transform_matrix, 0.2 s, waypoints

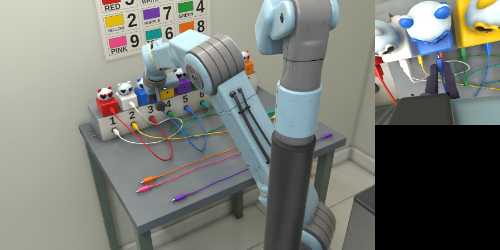R 661 85 118, 46 0 -89, 0 -100 0, 11. Base. Camera -337 468 666, 76 -39 -52, -48 -88 -5
matrix: 0.888 0.000 0.459 0.661 0.000 -1.000 0.000 0.085 0.459 0.000 -0.888 0.118; gripper: 0.011
base: 0.000 0.000 0.000

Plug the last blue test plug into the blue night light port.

matrix: 0.882 0.000 0.471 0.676 0.001 -1.000 -0.002 0.084 0.471 0.002 -0.882 0.118; gripper: 0.000
